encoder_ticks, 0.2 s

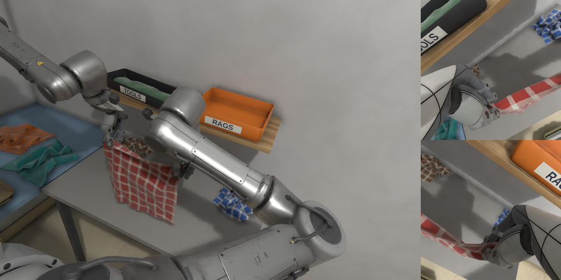R joints 60 51 -43 138 71 -110 91, 504 -134 292, -29 6 -96, 96 -4 -29, 0, tips 17 43 135, 27 54 136, 6 52 136, -11 52 131. L joints 103 60 -91 136 83 -75 100, 503 98 301, -33 0 -94, -94 -3 33, 0, tips 18 -45 133, 26 -59 135, 6 -59 136, -11 -53 132. Torso joints 761. Base. Camera 62 -352 752, 78 25 -57, 38 -91 13
2735,2628,1564,3622,2858,801,3086,0,17,43,135,27,54,136,6,52,136,-11,52,131,3222,2729,1015,3592,2994,1199,3187,0,18,-45,133,26,-59,135,6,-59,136,-11,-53,132,761,0,0,2048

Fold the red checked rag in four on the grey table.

2768,2640,1536,3606,2907,815,3061,0,20,65,126,22,41,130,6,44,131,-11,52,131,3207,2737,1013,3597,2984,1216,3169,0,20,-63,126,23,-47,130,6,-52,133,-11,-53,132,762,0,0,2048
